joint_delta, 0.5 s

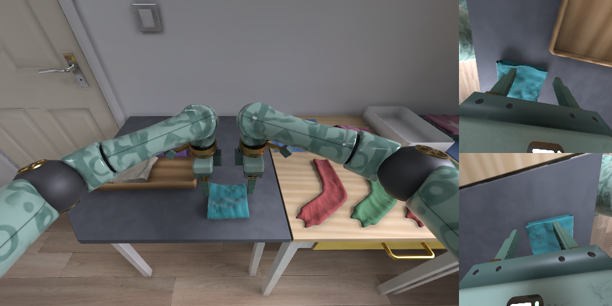R joints 89 17 -81 81 113 -113 10, 553 -61 69, 1 -1 -100, -100 -1 -1, 68. L joints 83 17 -74 81 111 -119 12, 552 64 64, 0 -1 -100, 100 0 0, 75. Torso joints 241. Base. Head 0 42. Camera 192 0 501, 74 0 -67, 0 -100 0

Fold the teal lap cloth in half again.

R501519498521507498509500 L500491496499502494486491 B500500500
